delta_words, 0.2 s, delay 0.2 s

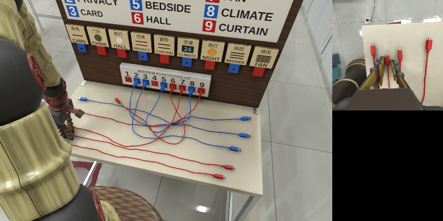R -419 797 591, -12 99 3, 24 0 97, 21. Camera 820, -1 74 67, 100 1 0

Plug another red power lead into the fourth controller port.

R left 1 down 1 close 21
